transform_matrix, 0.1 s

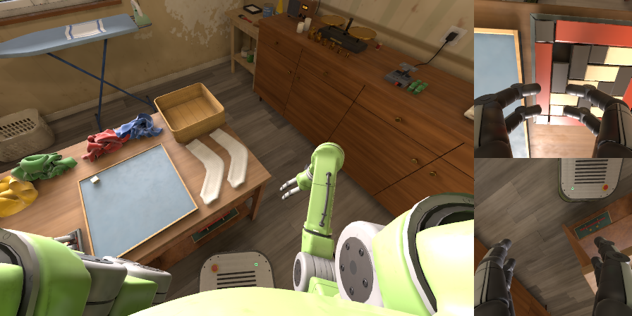R 359 -285 71, 0 0 -100, 0 100 0, 126, tips 18 -74 147, 18 74 147, -18 74 147, -18 -74 147. L 199 585 49, 1 1 -100, -52 86 0, 34, tips 18 25 130, 18 -25 130, -18 -25 130, -18 25 131. Base. Camera 101 -5 746, 55 -4 -84, -8 -100 0
right matrix: -1.000 0.000 -0.001 0.359 0.000 1.000 -0.001 -0.285 0.001 -0.001 -1.000 0.071; gripper: 0.126; thumb: 0.018 -0.074 0.147; index: 0.018 0.074 0.147; middle: -0.018 0.074 0.147; ring: -0.018 -0.074 0.147
left matrix: -0.857 -0.516 0.008 0.199 -0.516 0.857 0.010 0.585 -0.012 0.004 -1.000 0.049; gripper: 0.034; thumb: 0.018 0.025 0.130; index: 0.018 -0.025 0.130; middle: -0.018 -0.025 0.130; ring: -0.018 0.025 0.131
base: 0.000 0.000 0.000

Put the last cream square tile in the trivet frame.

right matrix: -1.000 0.000 0.000 0.359 0.000 1.000 -0.001 -0.284 0.000 -0.001 -1.000 0.071
left matrix: -0.838 -0.545 0.025 0.243 -0.545 0.838 0.017 0.591 -0.030 0.001 -1.000 0.049; middle: -0.018 -0.024 0.130; ring: -0.018 0.025 0.130
